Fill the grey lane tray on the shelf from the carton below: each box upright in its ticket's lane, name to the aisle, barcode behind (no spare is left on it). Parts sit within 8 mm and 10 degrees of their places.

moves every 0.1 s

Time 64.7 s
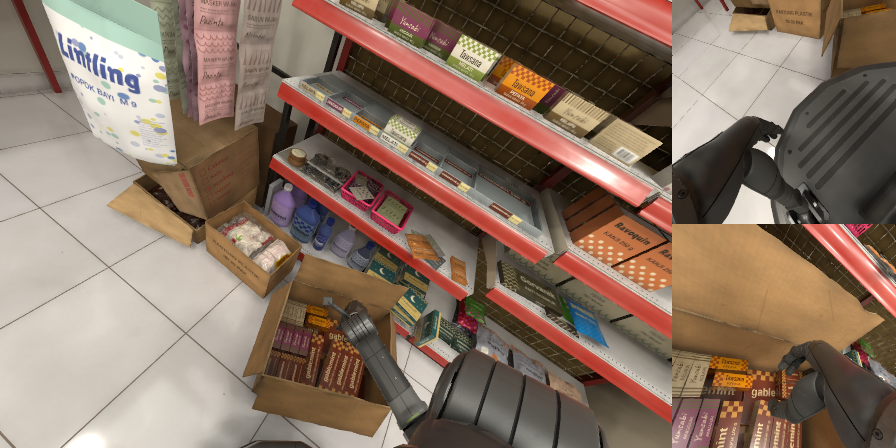C544 R574694327496600500553502585045t515517625i524577625m506577625r490540566l479539559e594621237 L484690193534593484544469416096t515512623i521394624m504394625r487393622l472396602e503604115 E452529

R500550494498504500500e482512509
R500534497e490507510
R500521499499501500500e496503509
R501509500
hold
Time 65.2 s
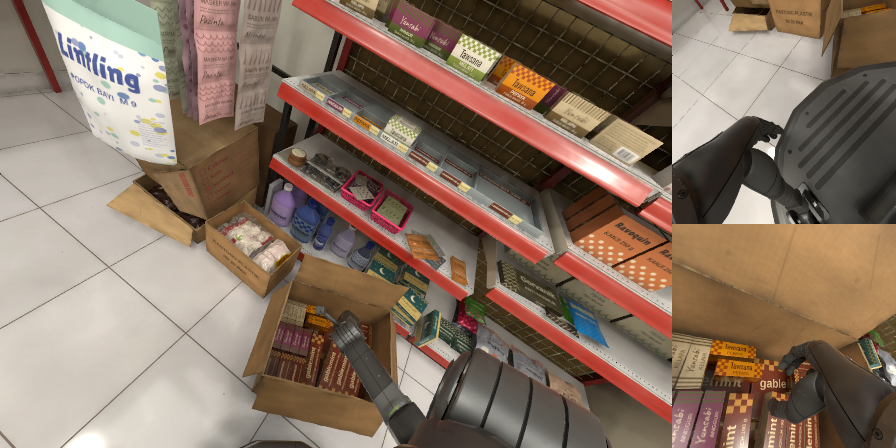C544 R574711325496600498556504583045t515517625i524577625m506577625r490540566l479539559e589625241 L484690193534593484544469416096t515512623i521394624m504394625r487393622l472396602e503604115 E452529

hold
R500499500
R500500500
R500503500
R500507500
R500515500501500500500
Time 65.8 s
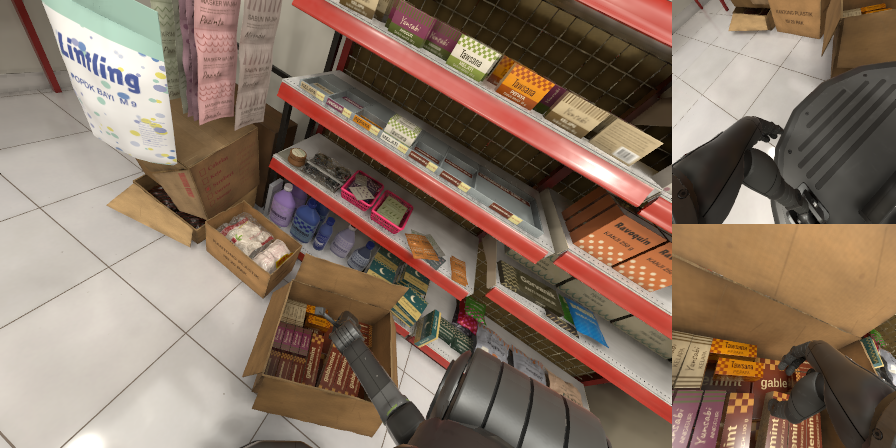C544 R574714325496600498556504583045t515517625i524577625m506577625r490540566l479539559e588625242 L484690193534593484544469416096t515512623i521394624m504394625r487393622l472396602e503604115 E452529

R500521501t500502500i500498500m500498500
R500523501501500500500t500505499m500497499
R500521501t500501500m500498500
R500518501501500500500e494503511
R500515501e497502511
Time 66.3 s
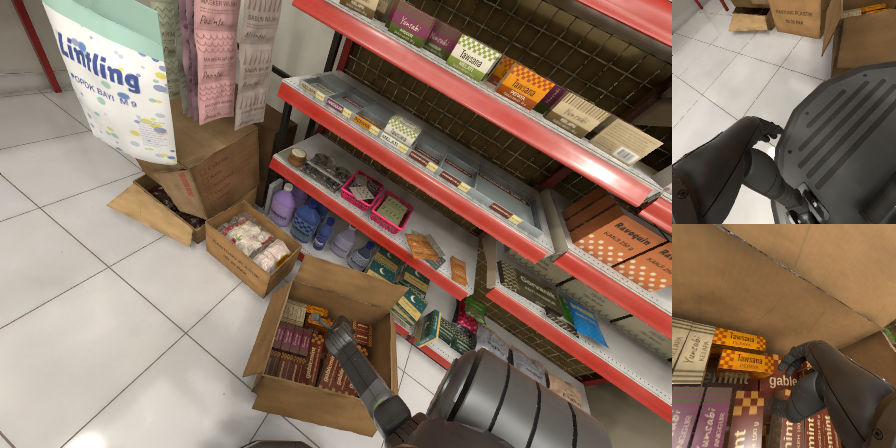C544 R574725326496600499556503583042t515519625i524575625m506575625r490540566l479539559e583628246 L484690193534593484544469416096t515512623i521394624m504394625r487393622l472396602e503604115 E452529

R501512500e498501510
R499511499e497502508
R493505502e495502506
R486501502e492503504
R482499503e490504502
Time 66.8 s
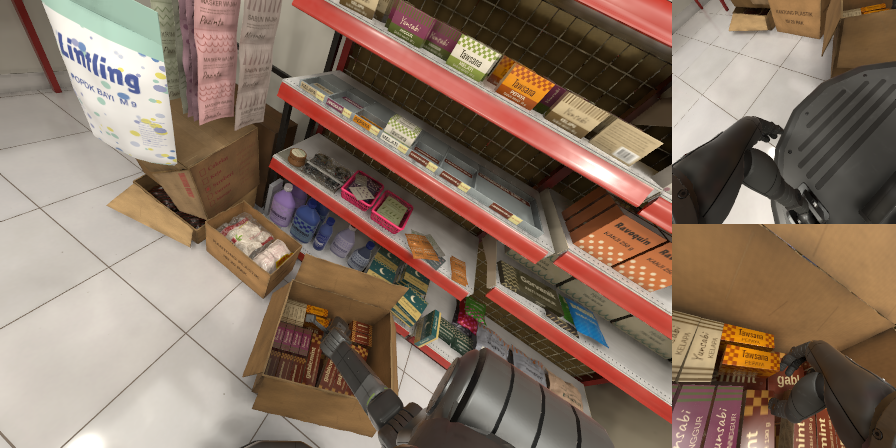C544 R572729326496600499556503583042t515518625i524575625m506575625r490540566l479539559e581629249 L484690193534593484544469416096t515512623i521394624m504394625r487393622l472396602e503604115 E452529

R483499502e490504501
R489499496e497502499
R493498492e503499497
R495499490e506498496
R495499490i501496500e506498496
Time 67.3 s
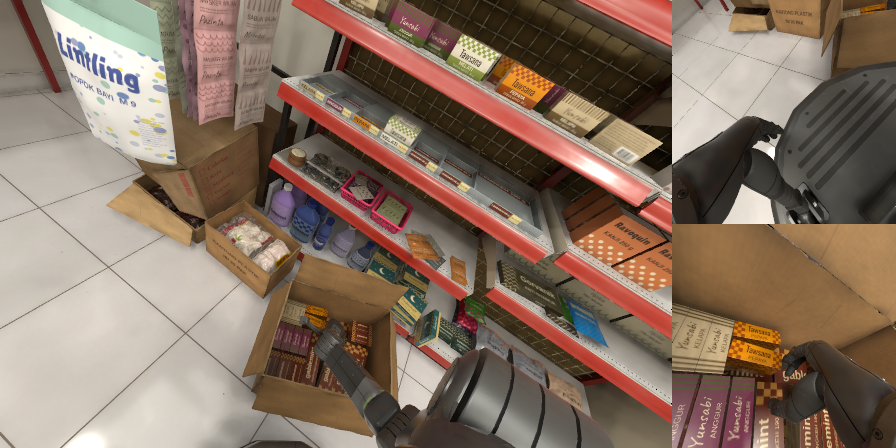C544 R567729323497600499557503582043t515518625i523578626m506575625r490540566l479539559e580629248 L484690193534593484544469416096t515512623i521394624m504394625r487393622l472396602e503603115 E452529

R495499490i501495500e506498496
R496499490e506497496
R501499491i502495500e507497495
R506498493e508496495
R506494495e509496495
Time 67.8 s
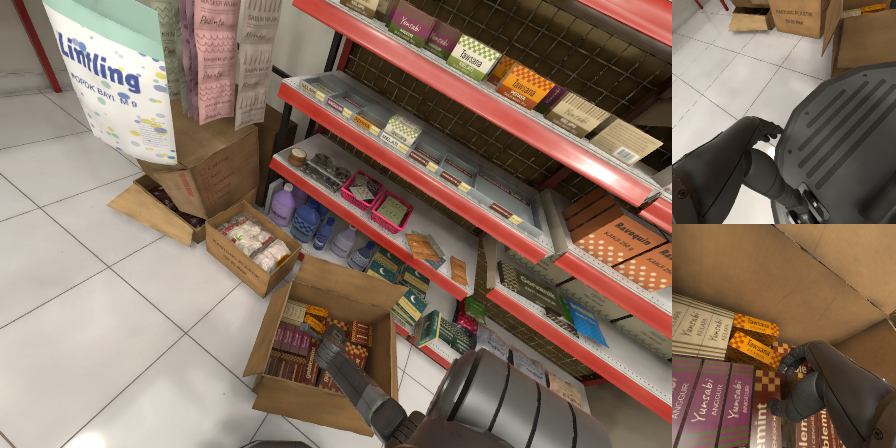C544 R568728319496600499556503583041t515518625i525573626m506575625r490540566l479539559e583628246 L484690193534593484544469416096t515512623i521394624m504394625r487393622l472396602e503604115 E452529

R503489497
R501486499i499502500
R500485501
R499485506501499500500
R496483513501497500500i500501500
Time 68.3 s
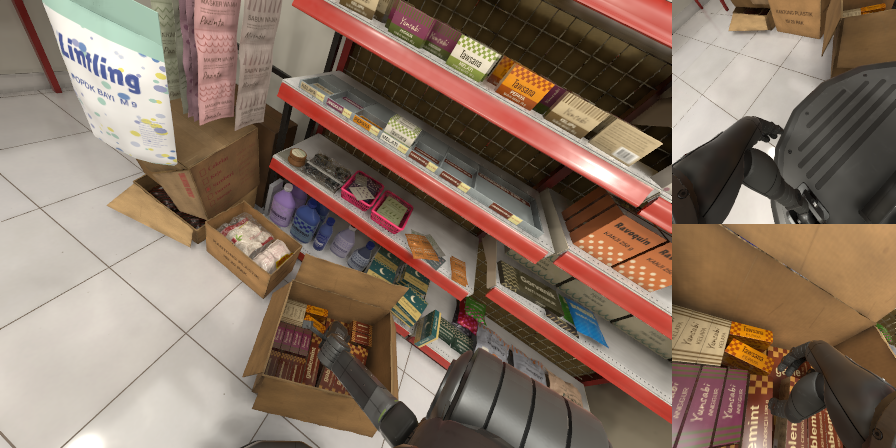C544 R568722320496600500555502583042t515518625i524574626m506575625r490540566l479539559e587626244 L484690193534593484544469416096t515512623i521394624m504394625r487393622l472396602e503604115 E452529

R494483521501495499500
R491483525502493499500
R491488522501494499500
R493494514500496499500
R497498507500498499500
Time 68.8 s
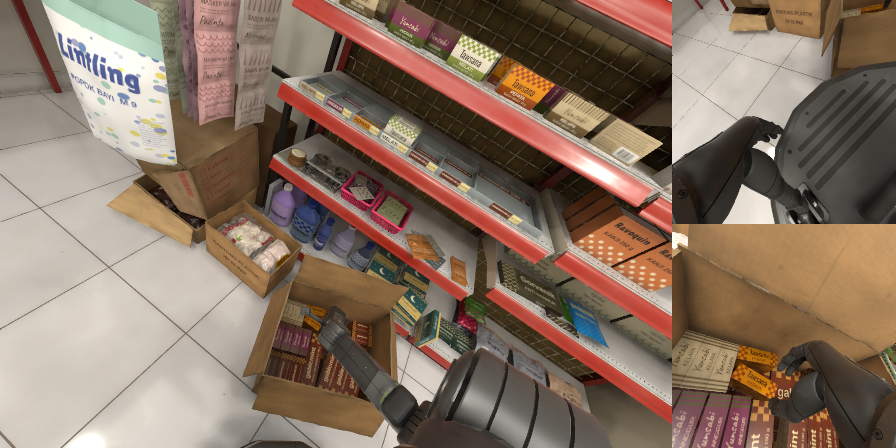C544 R564716330498600501548500588042t515518625i524575626m506575625r490540566l479539559e589625250 L484690193534593484544469416096t515512623i521394624m504394625r487393622l472396602e503604115 E452529

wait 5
R499500500
hold
hold
hold
R500504500
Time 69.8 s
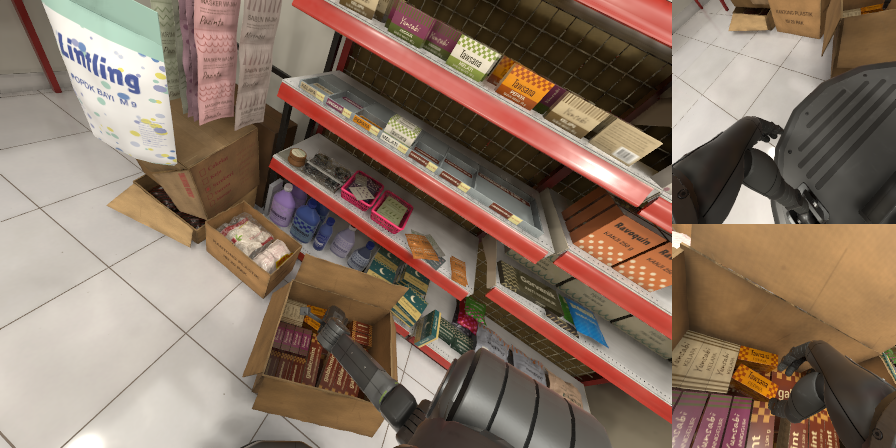C544 R564716330498600501547500588042t515518625i524575626m506575625r490540566l479539559e588626250 L484690193534593484544469416096t515512623i521394624m504394625r487393622l472396602e503604115 E452529

R500510501
R499518501501499499500
R499521501
R499521500
R500516500e491504508
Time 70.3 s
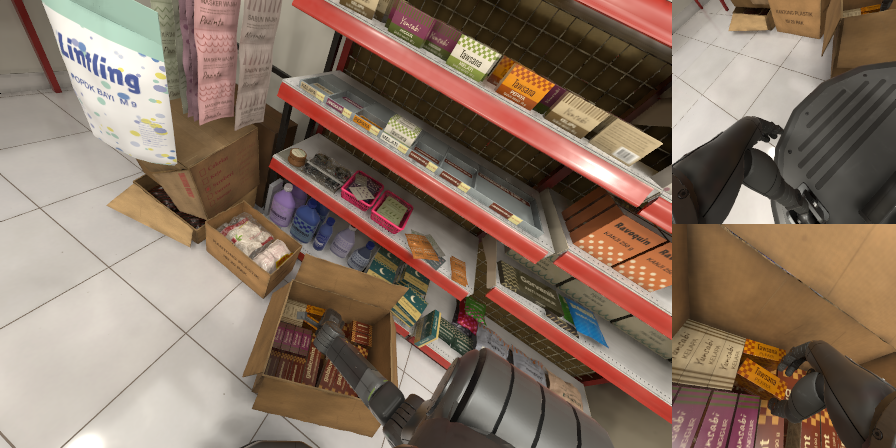C544 R564725331499600502547499588042t515518625i524575626m506575625r490540566l479539559e582628253 L484690193534593484544469416096t515512623i521394624m504394625r487393622l472396602e503604115 E452529

R500510500
R500505500
R499503500
R500503499
hold
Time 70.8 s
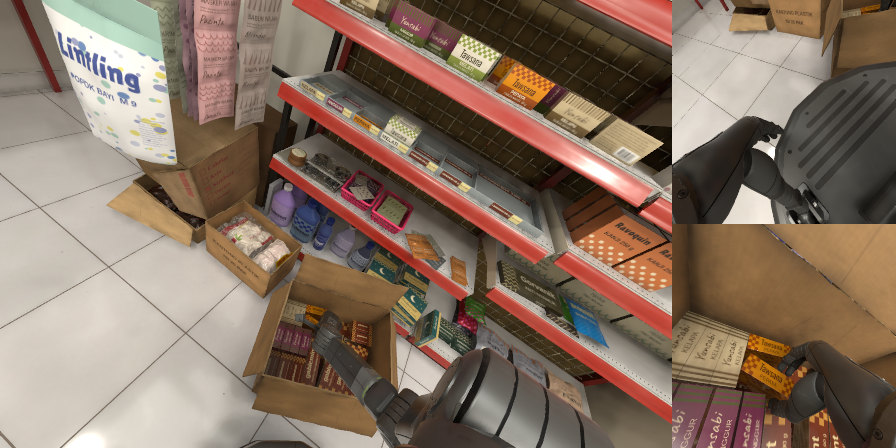C544 R564729331499600502547499588042t515518625i524575626m506575625r490540566l479539559e580629255 L484690193534593484544469416096t515512623i521394624m504394625r487393622l472396602e503603115 E452529

hold
Rt500504500i500497500m500497500
Rt500507499i500496499m500497499
Rt501517497i499491499m500493498r500500497l500501498
Rt502525494i499488498m500489497l501500497
Rt500498501i500501501m500501501r500500501l500500501
